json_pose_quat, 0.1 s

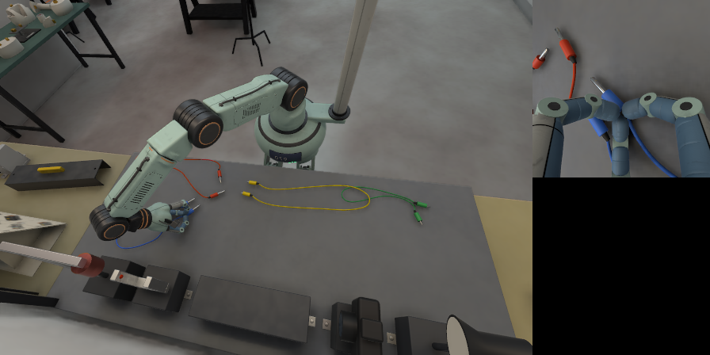R 412 -294 7, -49 37 -79, 62 -49 -61, 6, tips 0 -11 130, 10 5 132, -10 5 133. Base. Camera 683 114 753, -51 -18 -84, -18 98 -9
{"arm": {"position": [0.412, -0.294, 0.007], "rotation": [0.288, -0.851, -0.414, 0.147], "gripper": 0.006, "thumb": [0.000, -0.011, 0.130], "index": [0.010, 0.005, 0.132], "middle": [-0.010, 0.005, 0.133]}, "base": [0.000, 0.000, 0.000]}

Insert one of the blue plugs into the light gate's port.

{"arm": {"position": [0.411, -0.294, 0.010], "gripper": 0.000, "thumb": [0.000, -0.010, 0.131], "index": [0.006, 0.004, 0.130], "middle": [-0.005, 0.003, 0.129]}}
